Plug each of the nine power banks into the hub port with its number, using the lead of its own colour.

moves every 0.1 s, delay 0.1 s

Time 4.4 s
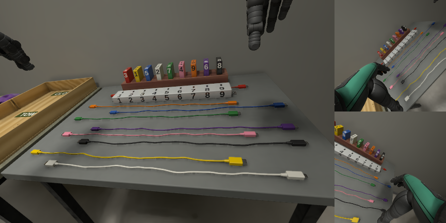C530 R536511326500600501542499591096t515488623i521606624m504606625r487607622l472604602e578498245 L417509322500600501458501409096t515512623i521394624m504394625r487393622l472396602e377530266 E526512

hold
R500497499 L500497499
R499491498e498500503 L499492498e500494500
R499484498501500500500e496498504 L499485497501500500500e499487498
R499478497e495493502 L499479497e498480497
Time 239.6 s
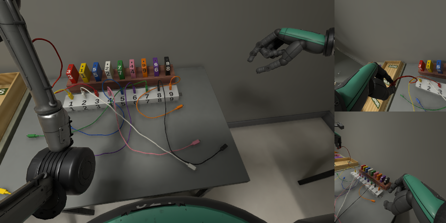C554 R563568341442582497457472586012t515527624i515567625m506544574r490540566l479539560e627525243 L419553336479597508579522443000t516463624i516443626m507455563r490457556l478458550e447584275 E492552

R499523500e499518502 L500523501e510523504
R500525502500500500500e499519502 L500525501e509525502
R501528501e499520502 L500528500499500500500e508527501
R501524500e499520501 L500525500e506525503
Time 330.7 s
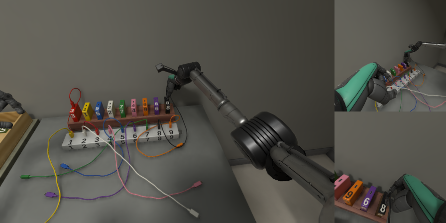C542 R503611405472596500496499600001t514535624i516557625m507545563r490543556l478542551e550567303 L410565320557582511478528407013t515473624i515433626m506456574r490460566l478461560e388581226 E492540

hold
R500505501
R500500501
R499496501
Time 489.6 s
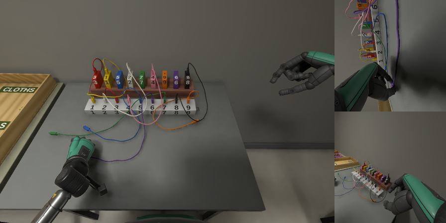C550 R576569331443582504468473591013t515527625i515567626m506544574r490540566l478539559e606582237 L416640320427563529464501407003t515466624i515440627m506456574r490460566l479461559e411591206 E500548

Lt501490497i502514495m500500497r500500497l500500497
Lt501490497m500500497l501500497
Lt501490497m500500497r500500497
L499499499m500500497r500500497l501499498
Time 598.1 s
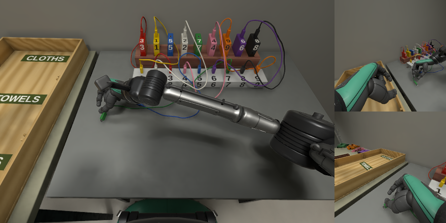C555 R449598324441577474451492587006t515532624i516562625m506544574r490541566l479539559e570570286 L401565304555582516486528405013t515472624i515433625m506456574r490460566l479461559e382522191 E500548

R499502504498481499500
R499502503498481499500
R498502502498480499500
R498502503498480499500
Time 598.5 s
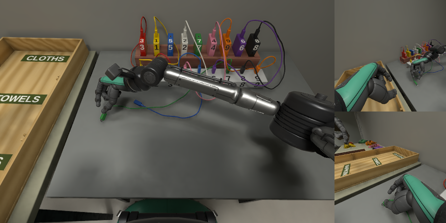C555 R449599325450577459432494573007t515531624i516562625m506544574r490540566l478539560e567566290 L401565304555582516486528405013t515472624i515433625m506456574r490460566l479461559e382522191 E500548

R498502502498480499500
R498502502498480499500
R497504502498480499500
R497507502498481499500e463487504
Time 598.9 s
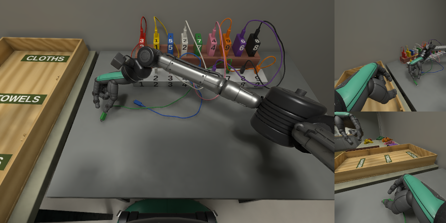C555 R449600325465576445414498551007t515531624i516562625m506544574r490540566l478539560e556565292 L401565304555582516486528405013t515472624i515433625m506456574r490460566l479461559e382522191 E500548

R498509502498484499500e466484504
R499510502499488499500e470484502
R500507501500493500500e481489501
R500502501500497500500e491493501
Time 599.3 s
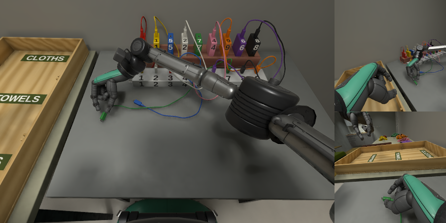C555 R448604326481574436404500528007t515531624i516562626m506544574r490540566l478539560e540558293 L401565304555582516486528405013t515472624i515433625m506456574r490460566l479461559e382522191 E500548

R501501500
hold
hold
hold
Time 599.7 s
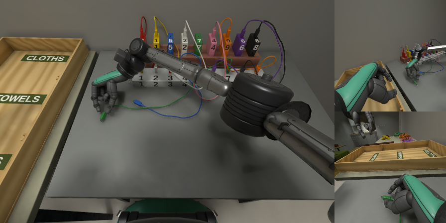C555 R449604326482574435404500527007t515531624i516562626m506544574r490540566l478539560e539557294 L401565304555582516486528405013t515472624i515433625m506456574r490460566l479461559e382522191 E500548

R500503500500497500500
R500505500500494500500
R499507500500494500500
R499509500501496500500
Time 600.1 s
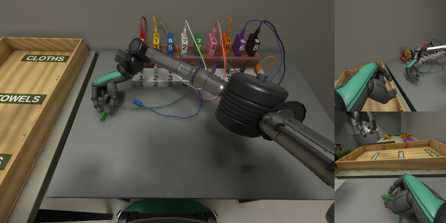C555 R449606326485574435403500523007t515531624i516562626m506544574r490540566l478539560e535557293 L401565304555582516486528405013t515472624i515433625m506456574r490460566l479461559e382522191 E500548

R500509500
R501508500500499500500
hold
hold
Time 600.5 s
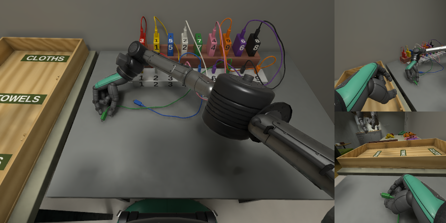C555 R449609326487574435402500519007t515531624i516562626m506544574r490540566l478539560e529556291 L401565304555582516486528405013t515472624i515433625m506456574r490460566l479461559e382522191 E500548

hold
R501501499t499505500i500495500
R502501499e508500503
R502501499t499505500i500494500e506499503
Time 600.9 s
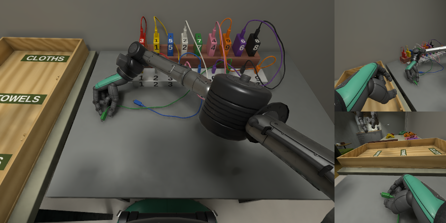C555 R449609326487574434402500519006t516531624i516562626m506544574r490540566l478539560e529556291 L401565304555582516486528405013t515472624i515433625m506456574r490460566l479461559e382522191 E500548

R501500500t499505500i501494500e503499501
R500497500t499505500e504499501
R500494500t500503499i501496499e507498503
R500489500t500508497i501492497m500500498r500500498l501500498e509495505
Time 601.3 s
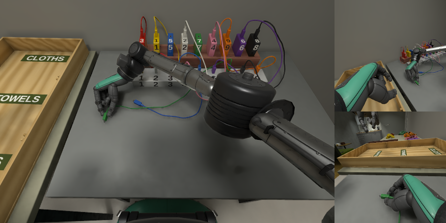C555 R449609325487574434402500519000t515535625i516557627m506544574r490540566l478539560e531555292 L401565304555582516486528405013t515472624i515433625m506456574r490460566l479461559e382522191 E500548

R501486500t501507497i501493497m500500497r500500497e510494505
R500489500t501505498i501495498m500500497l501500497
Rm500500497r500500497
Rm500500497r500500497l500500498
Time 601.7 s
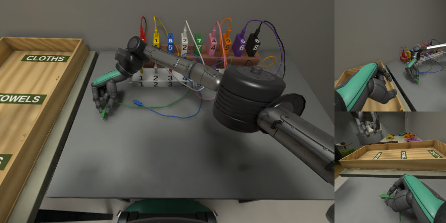C555 R449605325487575435402500519000t515536624i516556626m506544572r490540564l479539558e534553294 L401565304555582516486528405013t515472624i515433625m506456574r490460566l479461559e382522191 E500548

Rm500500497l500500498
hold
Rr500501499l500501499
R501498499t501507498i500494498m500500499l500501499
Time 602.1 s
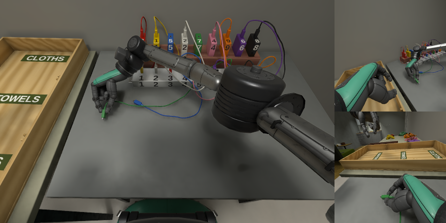C555 R449604325487574434402500519000t516535624i517556626m506544568r490540561l479539555e534553294 L401565304555582516486528405013t515472624i515433625m506456574r490460566l479461559e382522191 E500548

R501492500m500500498r500501498l500501499
R503483501501500500500l500501498
R513472505506500500500i501493498m500500498r499501498
R526466510511500500500
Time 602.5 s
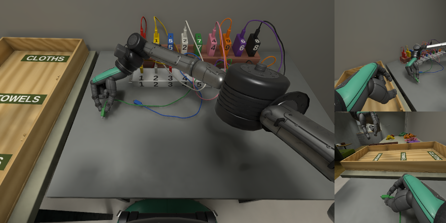C555 R450600326487575435402500519000t516535624i516556626m506544567r490541559l478541553e540552296 L401565304555582516486528405013t515472624i515433625m506456574r490460566l479461559e382522191 E500548

R537467514515500500500t502508498m500500498r500501499e554481512
R543473516517499500500t502510497i502491497r500501498l500500499e554480507
R545476517519499500500t502512496i502489496m500501498
R544478517519499500500t502513496i502488495l500501499
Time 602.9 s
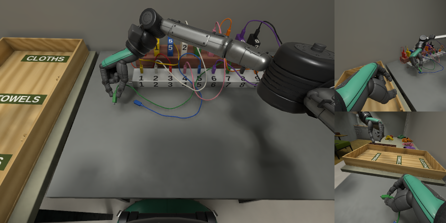C555 R465588332488588454402496518000t516536624i516556626m506544565r490542557l478541552e563544299 L401565304555582516486528405013t515472624i515433625m506456574r490460566l479461559e381523191 E500548

R544477517519499500500t502514495i502486494
R545478516519499499500t502516495i502485494m500500499l500500499
R545477517519499499500e541483489
R544478517519499500500e539484487
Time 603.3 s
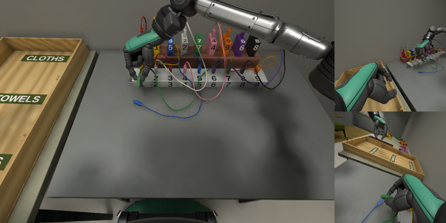C555 R482580339489597478402492516000t516536624i516556625m506545563r490543557l478542551e577540297 L401565304555582516486528405013t515472624i515433625m506456574r490460566l479461559e382522191 E500548

R544478517519499500500r500501499
R544479516519499500500t502513495i502487495
R543479519519499500500t502514495i503486495
R542481522519500499500t502515494i503485494
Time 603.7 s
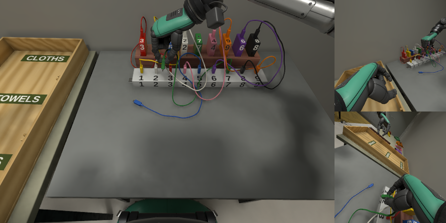C555 R500571347489599505401489512000t516537624i516556625m506545563r490543556l478542551e593534290 L401565304555582516486528405013t515472624i515433625m506456574r490460566l479461559e382522191 E500548

R539484527519500499500
R535486532518499500500t501510497i501489496e515496488
R531489538518499500500t501506499i500493498
R527491543518499500500t501506498r500499501
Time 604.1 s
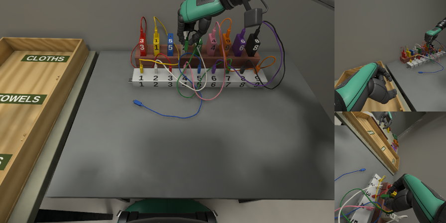C555 R519563361490593535401487508000t516536624i517556626m506545563r490543556l478541551e603533283 L401565304555582516486528405013t515472624i515433625m506456574r490460566l479461559e381522191 E500548

R522496546517500499500m500500501l501500501
R517498549516500499500
R514503548516500500500t501509497i501492497
R513510545515500500500t501510497i501490496e486511509
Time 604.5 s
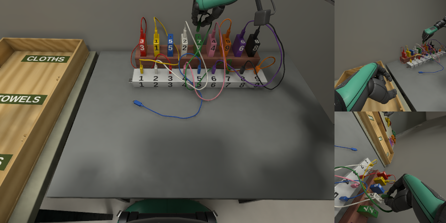C555 R527561378491584554401486504000t517536624i516556626m506545563r490543557l478541551e600536285 L401566304555582516486528405013t515472624i515433625m506456574r490460566l479461559e381523191 E500548

R510521534512500500500t501512497i502489496m500500499r500501499e488513507
R506529521508500500500t501513495i502487495l500500499e491516504
R502529509504500500500t501515495i502486495e495515500
R501522503502500500500t501510497i502490497e498511499
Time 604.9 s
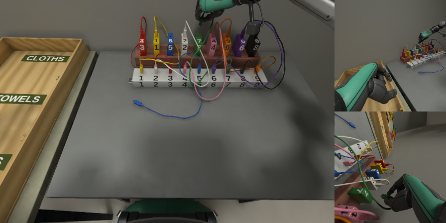C555 R532570394491574567401486502000t517536624i516556625m506545563r490543556l478541551e595542287 L401565304555582516486528405013t515472624i515433625m506456574r490460566l479461559e382522191 E500548

R500512500t500506498i501494498
Ri501493498m500500501l500500501
Rr500499501
hold
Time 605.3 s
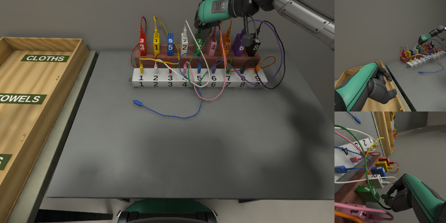C555 R532574394491573568401486502000t517536624i516557626m506545563r490543556l478541551e595544287 L401565304555582516486528405013t515472624i515433625m506456574r490460566l479461559e382522191 E500548

R500500500
hold
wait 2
R500500500498498499500
R500500501495497497500
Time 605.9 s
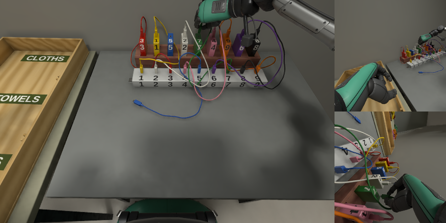C555 R532574394491573568401486502000t517536624i516557626m506545564r490542557l478541552e594544287 L401565304555582516486528405013t515472624i515433625m506456574r490460566l479461559e382522191 E500548

R500500502491495496500
R500501502489494495500
R500501502490495496500
R500501501493496497500
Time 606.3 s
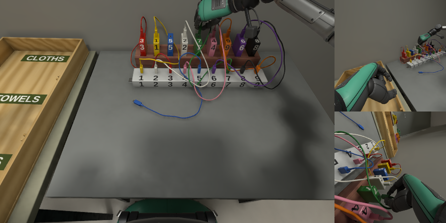C555 R532575394490580559401491496000t517536624i516557626m506545564r490542557l478541552e588541292 L401565304555582516486528405013t515472624i515433625m506456574r490460566l479461559e382522191 E500548

R501500500496498498500m500499501r500500501l501500501
R501500500
hold
hold
